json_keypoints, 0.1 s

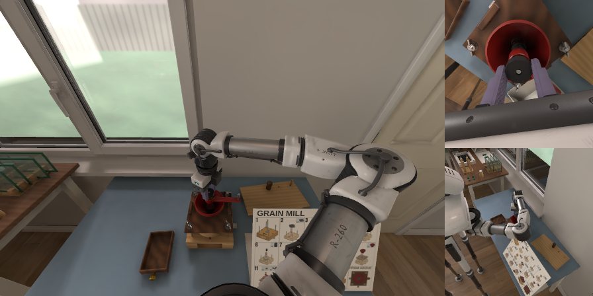R 602 131 250, 0 0 -100, 93 -36 0, 36. Base. Camera 255 16 725, 79 15 -60, 18 -98 0
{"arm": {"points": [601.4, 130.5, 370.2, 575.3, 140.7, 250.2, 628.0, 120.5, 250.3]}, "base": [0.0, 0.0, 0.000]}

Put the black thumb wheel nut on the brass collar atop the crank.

{"arm": {"points": [601.5, 130.7, 369.3, 586.8, 148.3, 249.3, 616.9, 113.0, 249.4]}, "base": [0.0, 0.1, 0.000]}
